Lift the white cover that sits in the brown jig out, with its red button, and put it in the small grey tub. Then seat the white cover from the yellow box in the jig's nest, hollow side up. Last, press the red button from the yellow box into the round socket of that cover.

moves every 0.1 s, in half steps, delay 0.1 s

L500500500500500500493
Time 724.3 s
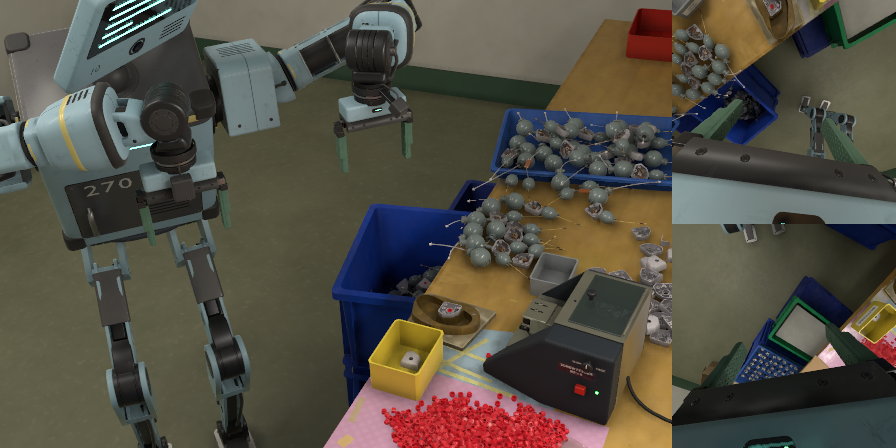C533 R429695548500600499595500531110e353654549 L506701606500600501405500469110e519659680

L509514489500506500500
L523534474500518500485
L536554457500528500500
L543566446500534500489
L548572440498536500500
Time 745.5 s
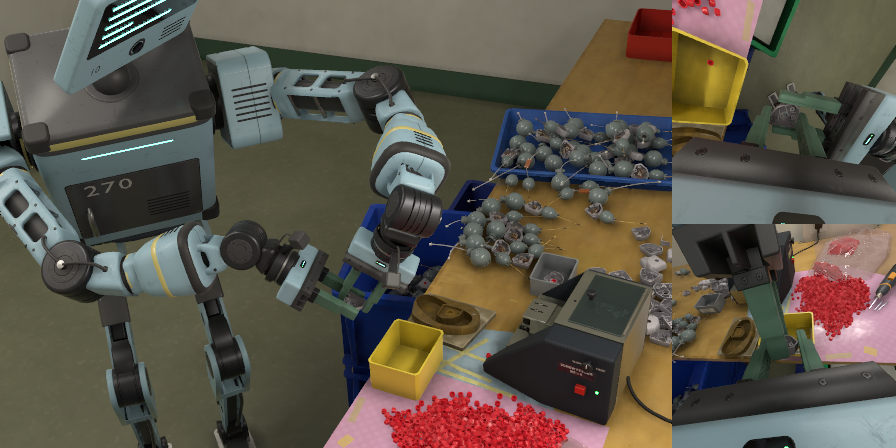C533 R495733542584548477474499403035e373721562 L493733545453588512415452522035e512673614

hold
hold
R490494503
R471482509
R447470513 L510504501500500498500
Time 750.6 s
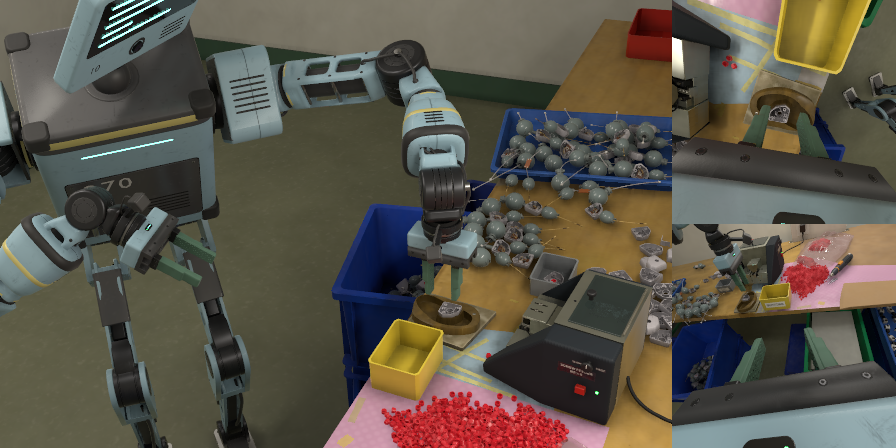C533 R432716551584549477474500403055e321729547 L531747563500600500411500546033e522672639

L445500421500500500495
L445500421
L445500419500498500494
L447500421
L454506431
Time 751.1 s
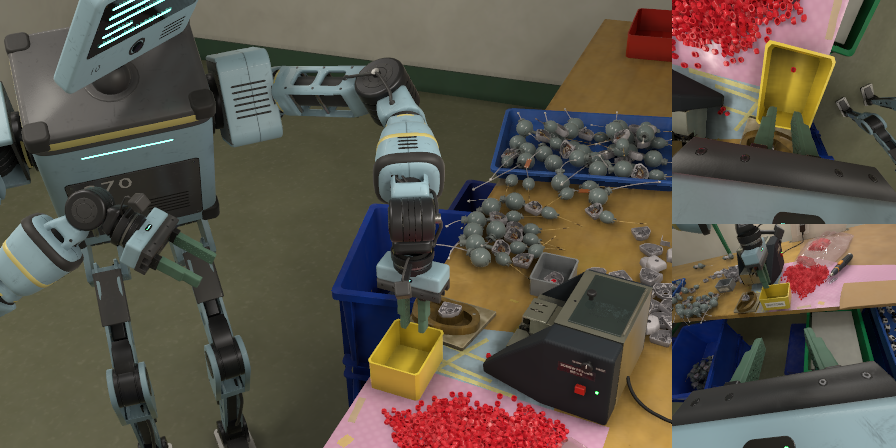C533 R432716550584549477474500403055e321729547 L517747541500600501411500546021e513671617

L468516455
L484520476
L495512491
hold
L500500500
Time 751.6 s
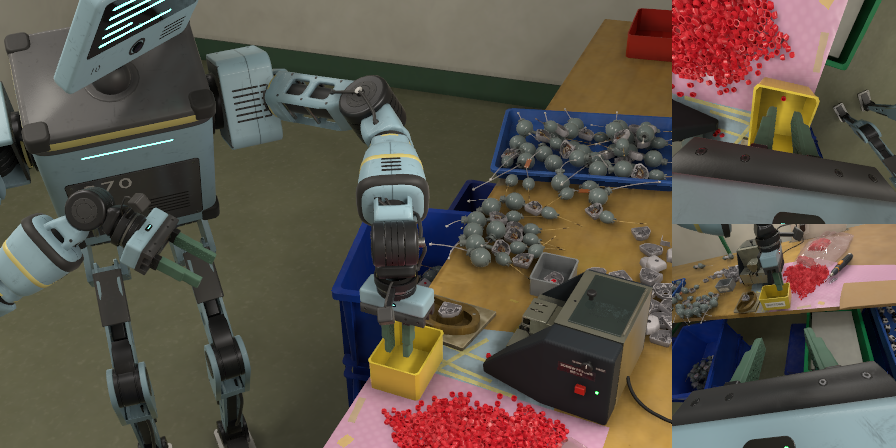C533 R432716550584549477474500403055e321729547 L511750532500600501411500546021e506674606

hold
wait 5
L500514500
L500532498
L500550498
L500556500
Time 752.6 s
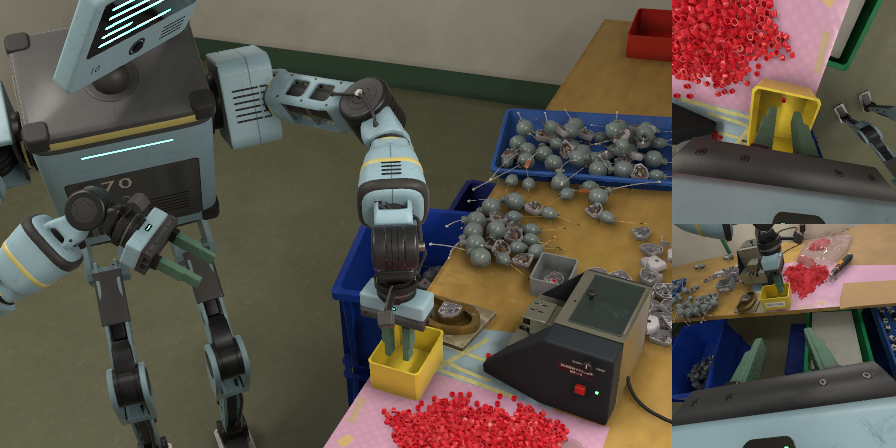C533 R432716551584549477474500403055e321729547 L512753532500600500411500546021e506676605

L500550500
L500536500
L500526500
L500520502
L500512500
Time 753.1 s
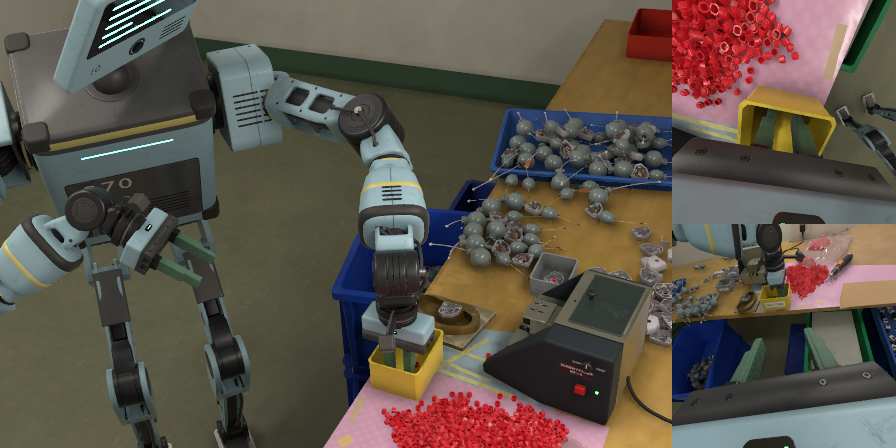C533 R432716551584549477474500403055e321729547 L511765532500600500411500546021e505682604

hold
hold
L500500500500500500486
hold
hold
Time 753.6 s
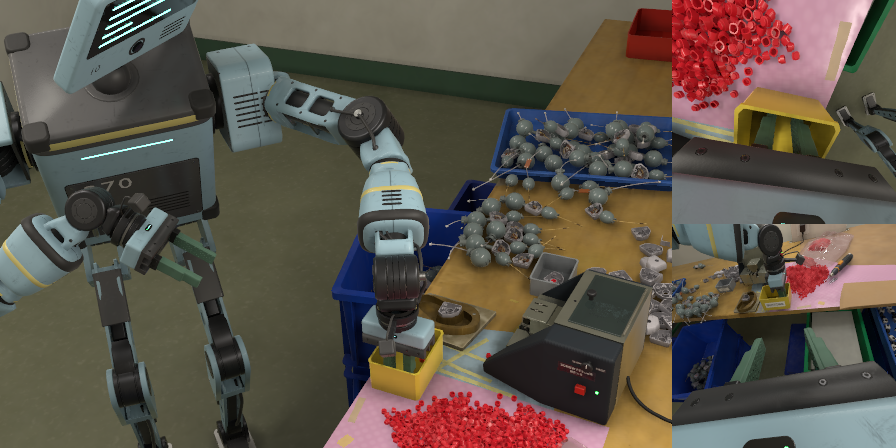C533 R432716551584549477474500403055e321729547 L511766532500600500411500546015e505683603

hold
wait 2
L505486507500500500511
L512474517
L527472533
L536480544
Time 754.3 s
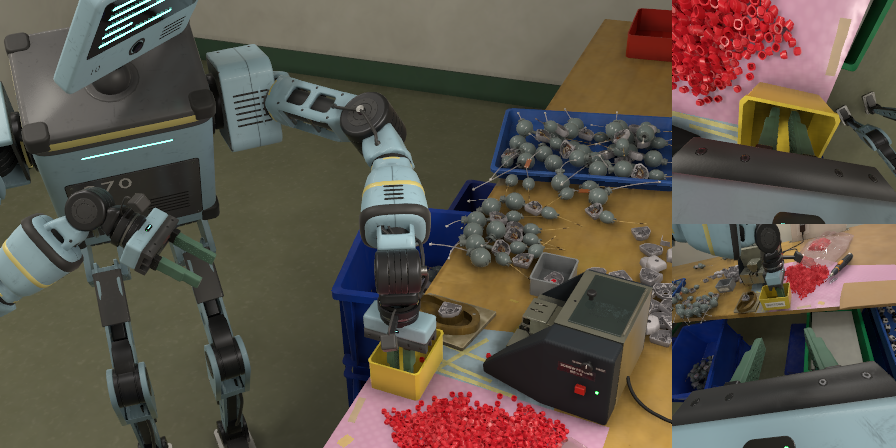C533 R432716550584549477474500403055e321729547 L513763534500600500411500546016e506681605

L538488540
L527496529
L515498513
hold
L500500500
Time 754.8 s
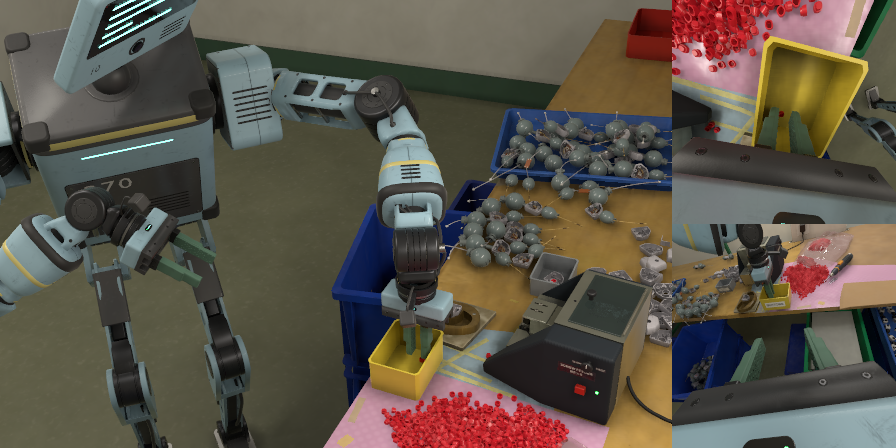C533 R432716551584549477474500403055e321729547 L520761542500600500411500546016e512678614

hold
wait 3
L505512507
L511522513
L509528511
L504524504
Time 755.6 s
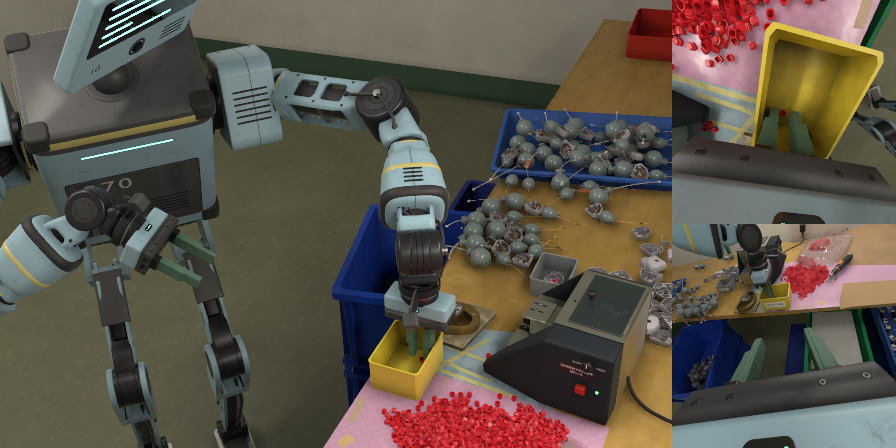C533 R432716551584549477474500403055e321729547 L521763544500600500411500546016e513679614

L500514500
L500504500
hold
L500500500500500500492
L500500500
hold
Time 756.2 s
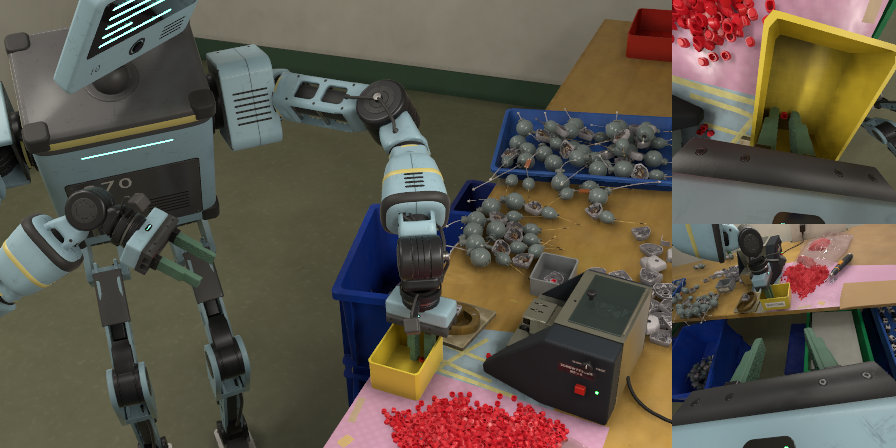C533 R432716551584549477474500403055e321729547 L522766544500600500411500546016e513681614

hold
hold
L500500500500500500497
hold
hold
L500474500
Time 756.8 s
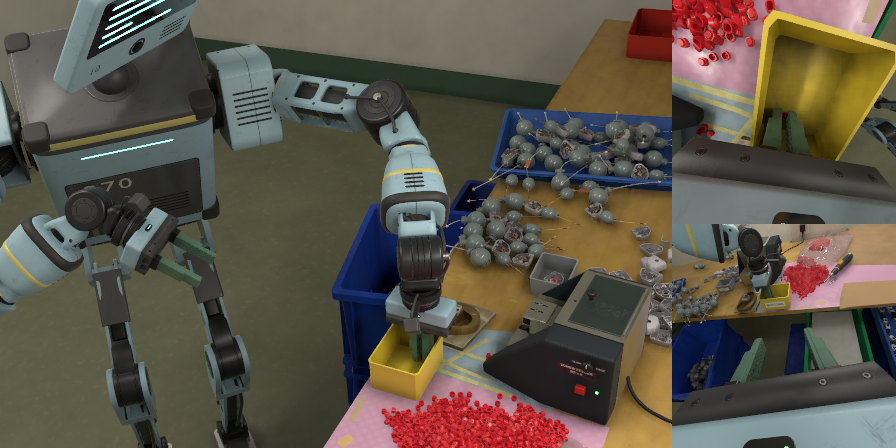C533 R432716551584549477474500403055e321729547 L522766544500600500411500546008e513681614

L500446502
L503420506
L510414517e515466538
L528440547
L545480579500500500500
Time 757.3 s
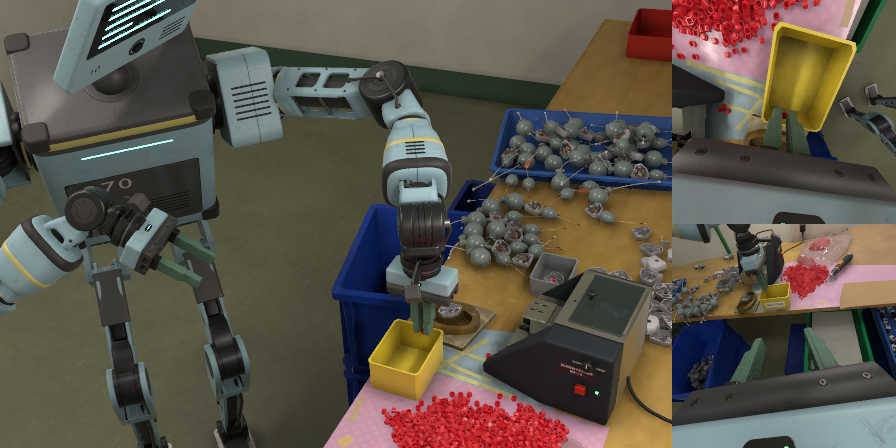C533 R432716550584549477474500403055e321729547 L523751546500600500411500546008e515674619

L554510591
L550520587
L536528566
L524530544
L512520523
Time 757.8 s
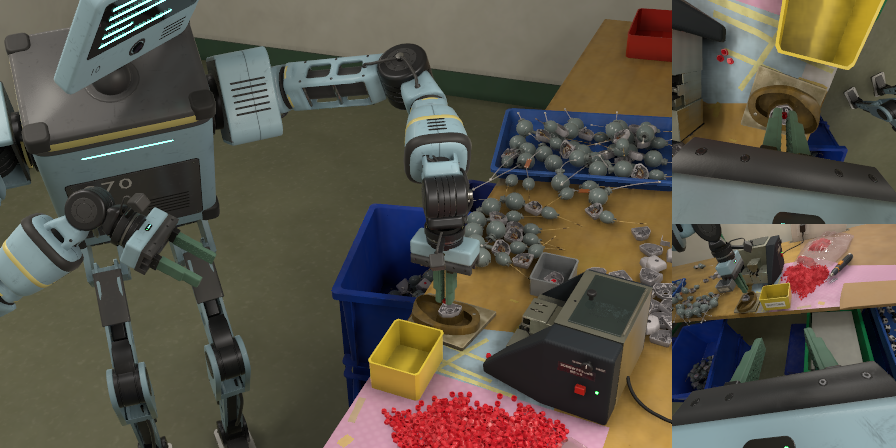C533 R432716551584549477474500403055e321729547 L534753568500600500411500546008e523674640

hold
L500500500
hold
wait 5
L504512504500498500500
L505524509
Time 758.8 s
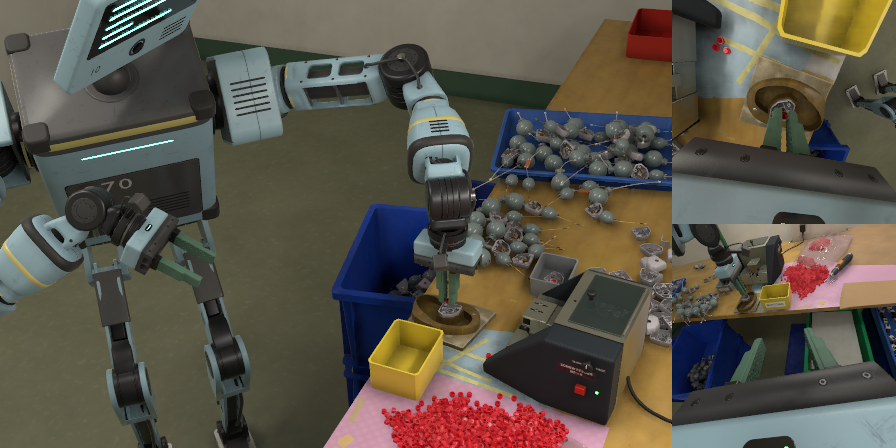C533 R432716551584549477474500403055e321729547 L535755570500600500411500546008e524676642

L505526509500498500500
L503518506
L502510502
hold
hold
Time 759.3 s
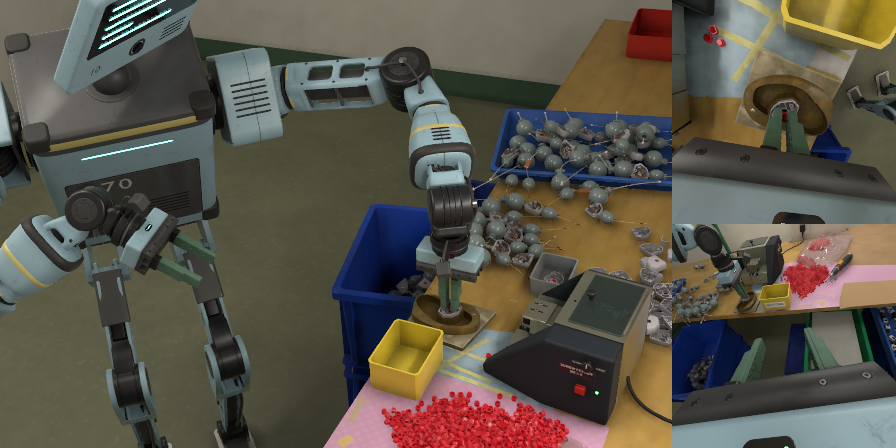C533 R432716551584549477474500403055e321729547 L536760572500600500410500544008e524677642

hold
L498500500
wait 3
L500500500500500500512
hold
hold
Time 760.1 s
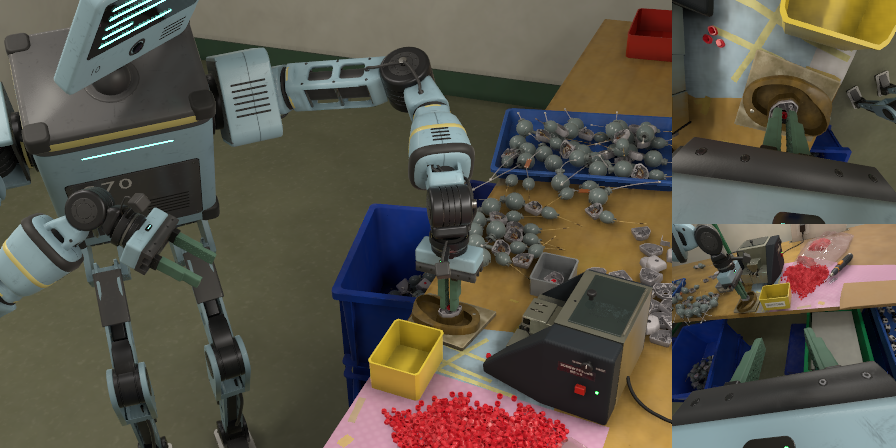C533 R432716551584549477474500403055e321729547 L536760572500600500410500544008e524677642

hold
L498496500498500502500
L494488499492500503500
L490486501483500508500
L488488501477500512500
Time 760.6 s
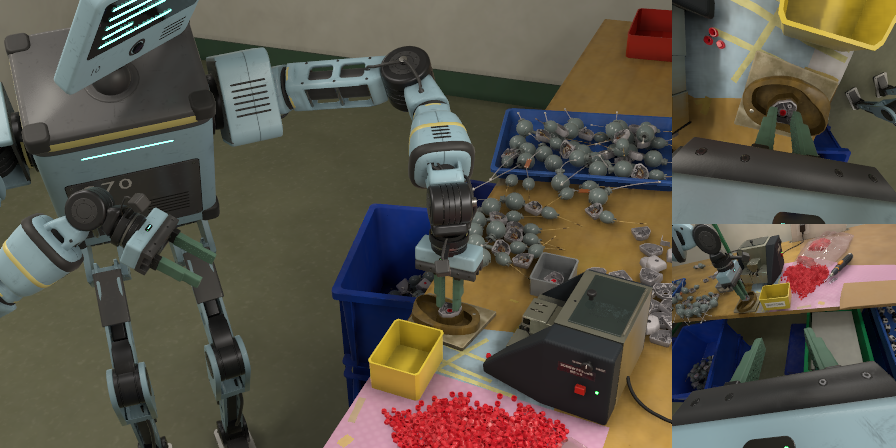C533 R432716550584549477474500403055e321729547 L536759571499600498410500544020e524677644

L486492501475500514500
L486494499477500512500
L490496499483500508500
hold
hold
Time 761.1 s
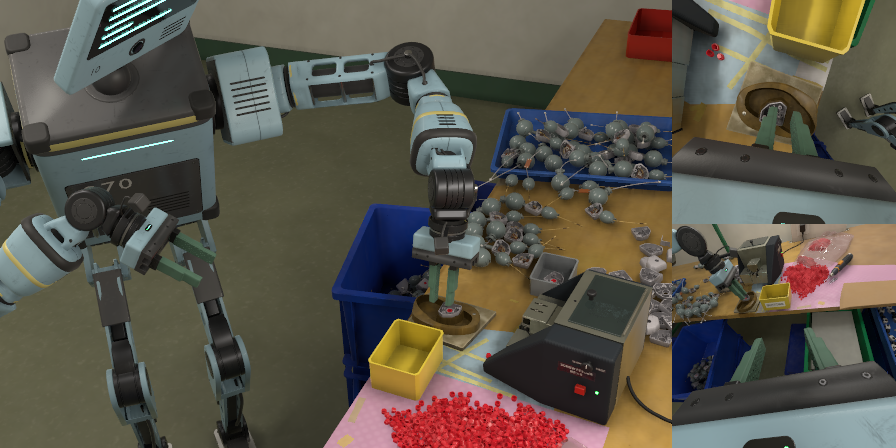C533 R432716551584549477474500403055e321729547 L532757571489597478410500544020e526680656

hold
hold
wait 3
L500510502
L500520502
L500522502
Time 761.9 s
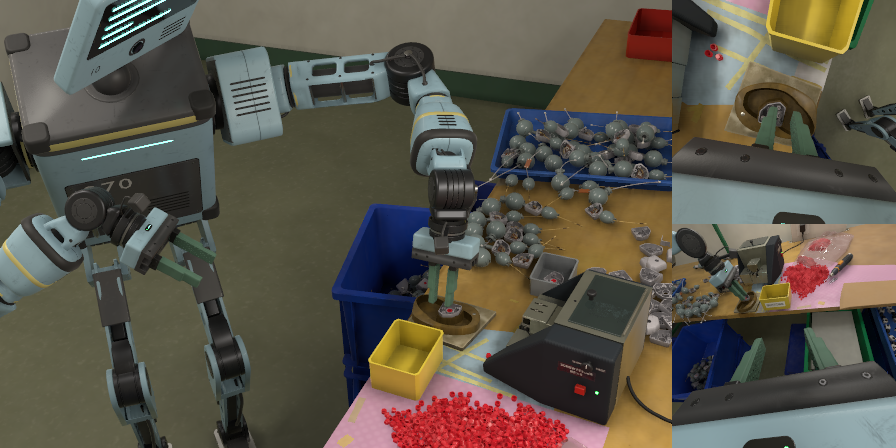C533 R432716551584549477474500403055e321729547 L532758572489597477410500544020e526681656

L500516500
L500512500
L500512500
L498508500
hold
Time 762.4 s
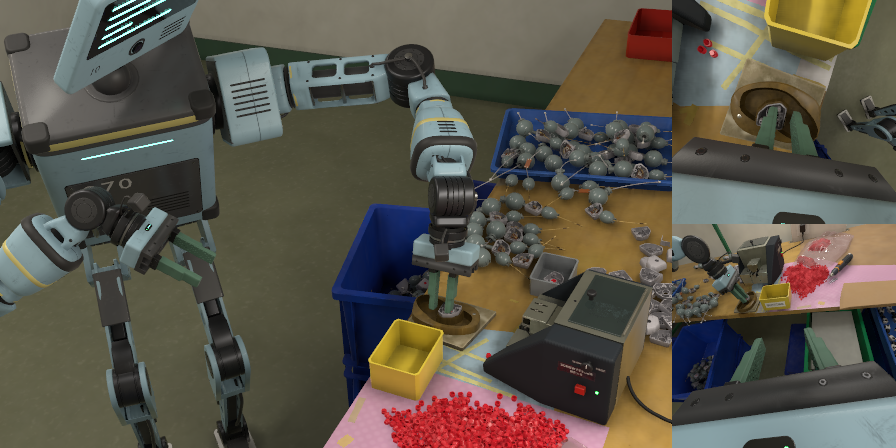C533 R432716551584549477474500403055e321729547 L532761572489597477410500544020e526682655

hold
L500490500
L498468502502500500508
L495444508506500497500
L491430515513500493514
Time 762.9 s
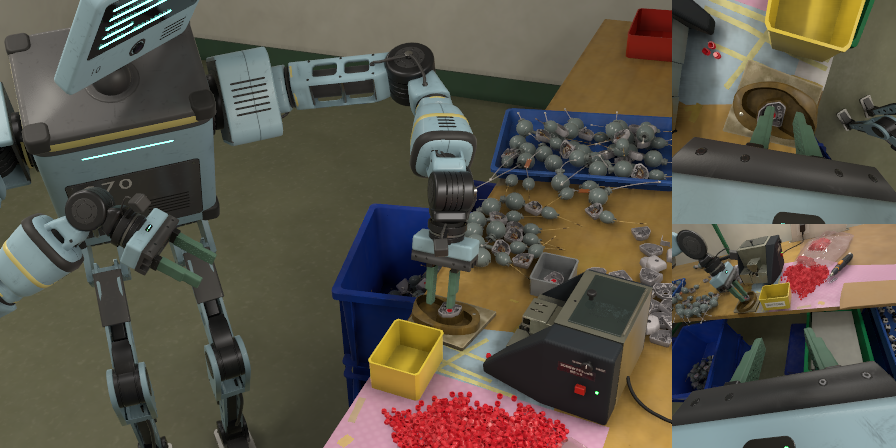C533 R432716550584549477474500403055e321729547 L532757572489597478410500544028e526681656

L486426523521500490500
L481432526527500487509
L484444525525500488500e497480488
L486456519519500492500
L495476512513500495500
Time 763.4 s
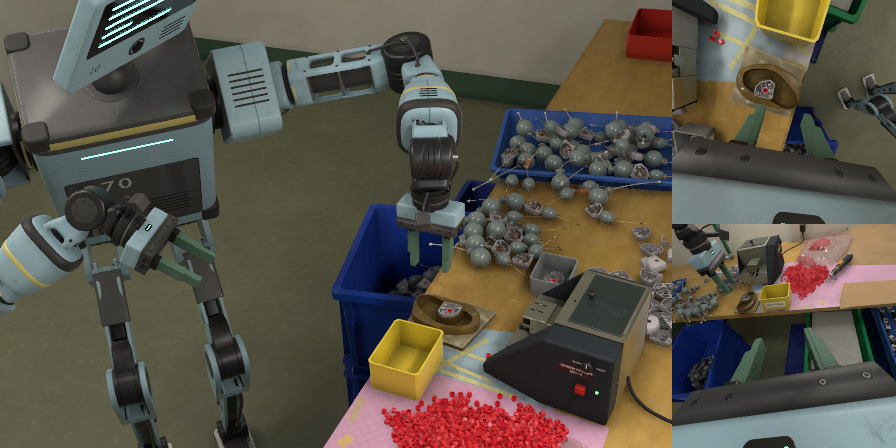C533 R432715550584549477474500403055e321729547 L528739578498600496410500544050e525675656

hold
hold
hold
hold
hold
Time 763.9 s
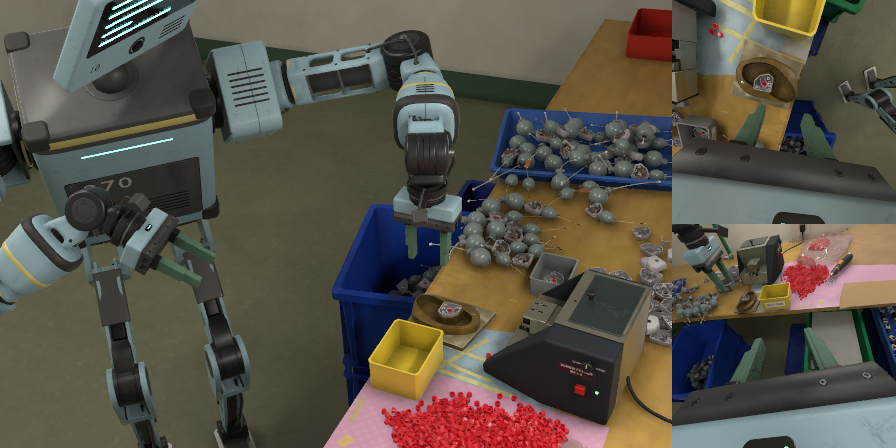C533 R432716551584549477474500403055e321728547 L527737579500600500410500544050e525673655

hold
hold
hold
hold
hold
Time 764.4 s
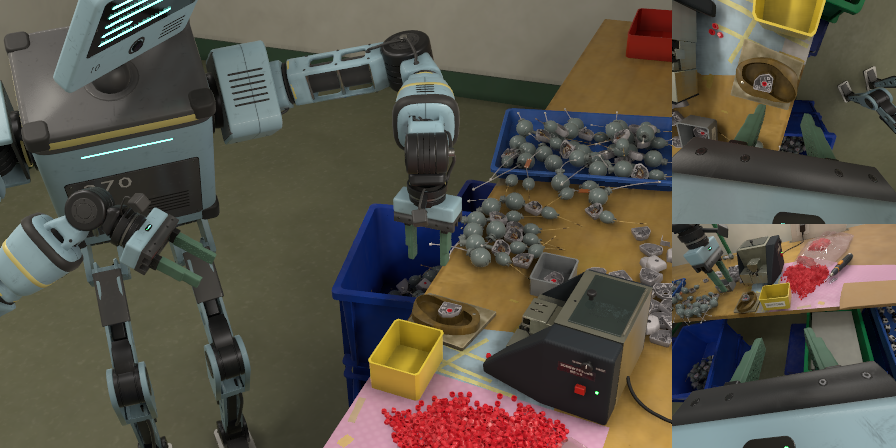C533 R432716550584549477474500403055e321728547 L527737579500600500410500544050e525673655

done
